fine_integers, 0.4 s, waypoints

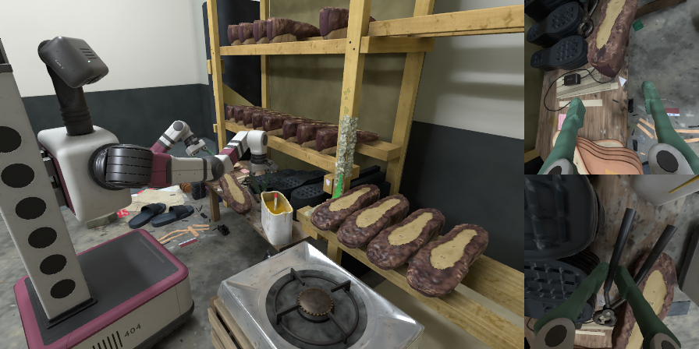R 593 -130 48, 1 -2 -100, -95 30 -2, 11. L 556 170 82, 22 -61 -76, -97 -4 -24, 90. Camera -127 -866 558, 65 65 -40, 70 -71 -2
59295,-13019,4840,18533,-25286,412,1106,55597,16955,8211,18767,-19594,9047,9000

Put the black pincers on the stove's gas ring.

59353,-12904,15637,18524,-25298,373,0,55642,16957,17967,18767,-19600,9050,9000
